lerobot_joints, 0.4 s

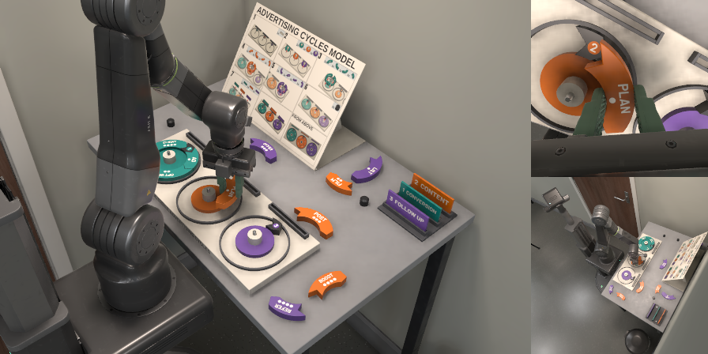R joints -23 22 121 0 37 -9, 354 57 75, 0 0 -100, 53 -85 0, 30. Torso joints 468. Base. Camera -210 -767 1040, 46 57 -68, 77 -63 0
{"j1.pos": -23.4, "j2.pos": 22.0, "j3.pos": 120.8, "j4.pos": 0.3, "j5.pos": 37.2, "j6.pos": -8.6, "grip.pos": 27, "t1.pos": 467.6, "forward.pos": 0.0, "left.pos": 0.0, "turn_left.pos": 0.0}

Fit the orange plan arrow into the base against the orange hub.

{"j1.pos": -22.5, "j2.pos": 22.6, "j3.pos": 121.1, "j4.pos": 0.7, "j5.pos": 36.5, "j6.pos": -9.1, "grip.pos": 0, "t1.pos": 467.6, "forward.pos": 0.0, "left.pos": -0.1, "turn_left.pos": 0.0}
